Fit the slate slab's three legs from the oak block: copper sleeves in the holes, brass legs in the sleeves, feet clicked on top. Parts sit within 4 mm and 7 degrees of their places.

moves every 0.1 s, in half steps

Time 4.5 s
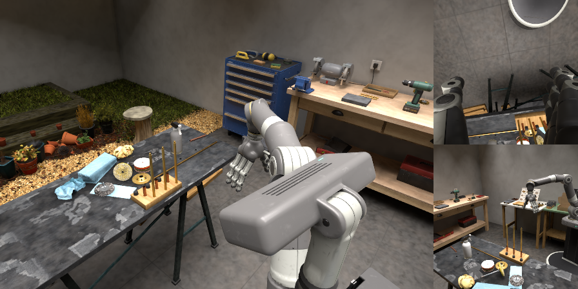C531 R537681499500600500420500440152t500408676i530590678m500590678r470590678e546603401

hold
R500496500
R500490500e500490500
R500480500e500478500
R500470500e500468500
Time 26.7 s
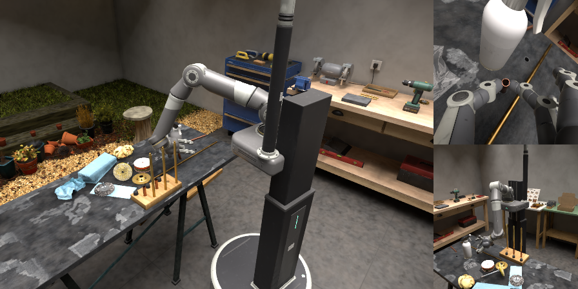C531 R445740637523566571596473494008t500482675i530594677m500514677r470595676e477607589

R516504498501500522500
R513504499501500518500
R509506500499500513500
R506504501499500506500
R502500501
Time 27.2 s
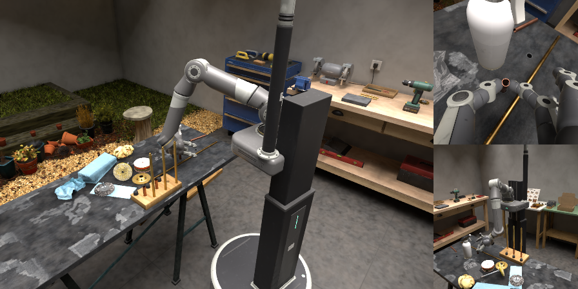C531 R447741637512568572599488494008t500482675i530594677m500514677r470595676e478603591

hold
hold
R502508501501500503500
R504516500500500504500
R503516499500500504500e499512508
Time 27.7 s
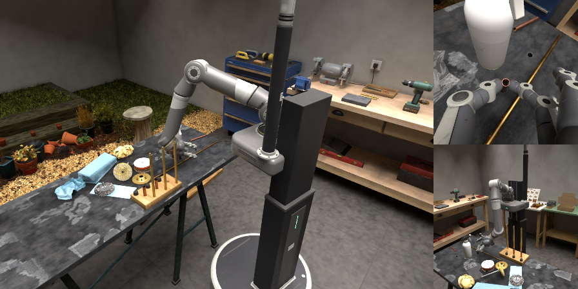C531 R448743637511568572599490494008t500482675i530594677m500514677r470595676e478604591

R502514501t500509497m500485494r500499500
Rt500503499m500495498r500499500
Rt500499500m500501500r500501500
Rt500498500m500502500r500501500
Rt500497500m500503500
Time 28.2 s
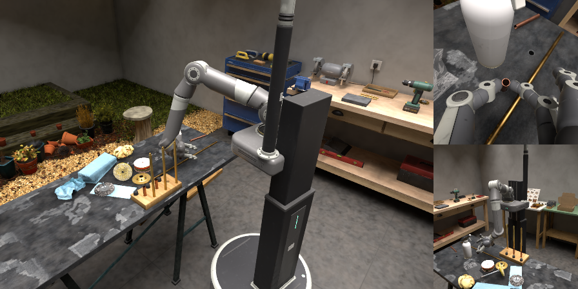C531 R448745637511568572599491494012t500481676i530594677m500516678r470596676e478606592

Rt500496500m500504500
Rt500494500i500515492m500507500r500514492
Ri500517491r500517491
R500500500t500497500i500517490r500517490
Ri500515490r500515489
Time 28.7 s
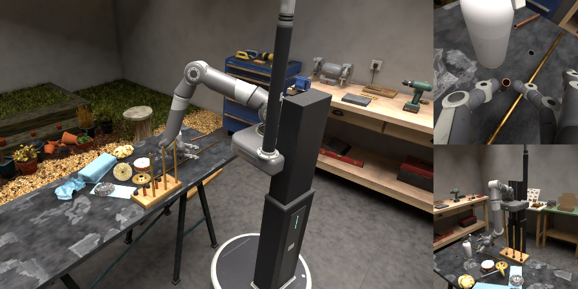C531 R448745637511568572599491494025t500475676i530610669m500523678r470611668e478606592

R501496498i500512491r500512490
R500478496i500511491r500510492
R500462491500502500500t500497500m500503500
R499466487500516500500
R497480483500534500500i500503497m500502500
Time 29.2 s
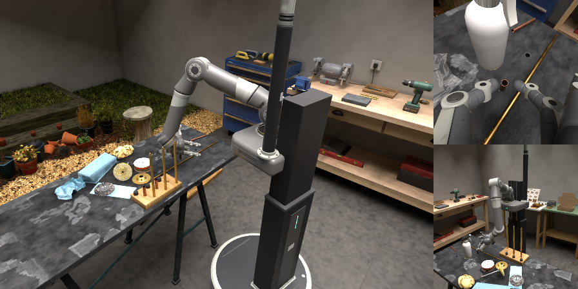C531 R448738635514568572599491489029t500473676i530622659m500525678r470624657e479601590

R493486477500550500500
R493484473500560500500
R492482468498564499500i500504496e489542506
R491482465498564499500e488548508
R490484465499564497500
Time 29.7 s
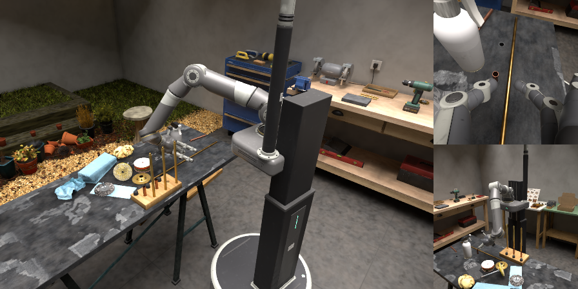C531 R447734627549569554579491440031t500472676i530622659m500526678r470624657e476610591

R488486459498564499500
R487488457500564500500
R486488458501564498500
R485488456500564500500
R481490454500564500500
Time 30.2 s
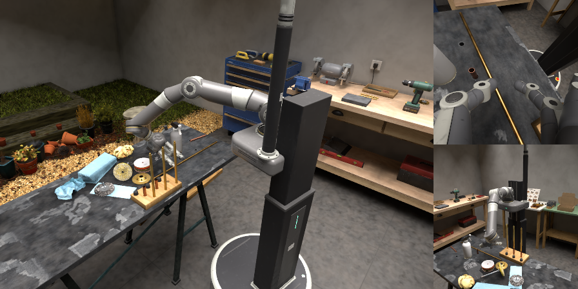C531 R443730613571569515530490405031t500472676i530622659m500526678r470624657e473624591

R480492452498564499500
R481494445498566499500
R481494441500564500500
R478494437500564500500
R474496431498566499500
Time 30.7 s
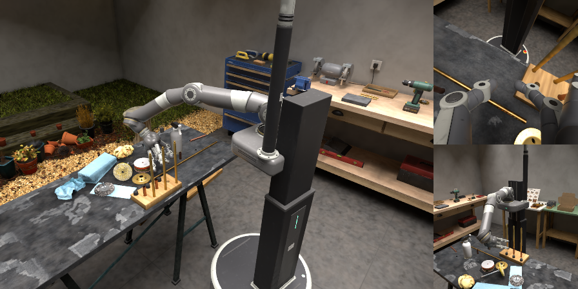C531 R437728598568569476477490403031t500472676i530622659m500526678r470624657e474633596

R471498423497566501500e519480546
R470500412499564502500
R469502403498562504500
R470504405498554504500
R473504418498542504500
